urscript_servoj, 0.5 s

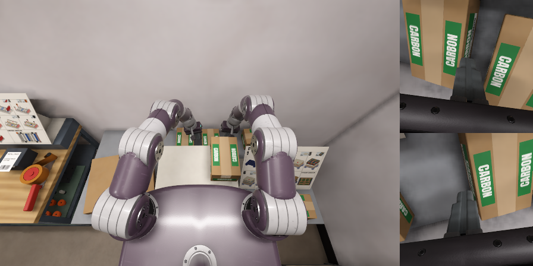R joints 1 68 24 59 21 30 -19, 529 -156 140, 1 18 -98, -1 98 18, 0. L joints -14 71 24 53 34 31 -16, 524 9 137, 0 -30 -95, 1 95 -30, 0. Torso joints 841. Base. Head 0 58. Camera 13 -1 1002, 53 0 -85, 0 -100 0
servoj([0.0141, 1.1849, 0.4242, 1.0348, 0.3653, 0.5183, -0.3390]) # right
rq_move(255) # right
servoj([-0.2406, 1.2437, 0.4266, 0.9246, 0.5871, 0.5495, -0.2745]) # left
rq_move(255) # left
set_torso([0.841])
set_base([0.000, 0.000, 0.0000])
set_head([-0.0007, 1.0134])

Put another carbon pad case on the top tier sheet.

servoj([0.0144, 1.3521, 0.3850, 0.9069, 0.3616, 0.5247, -0.3502]) # right
servoj([-0.2351, 1.4147, 0.3824, 0.7995, 0.6016, 0.5496, -0.2702]) # left
set_base([0.000, 0.000, 0.0001])
set_head([-0.0030, 1.0126])
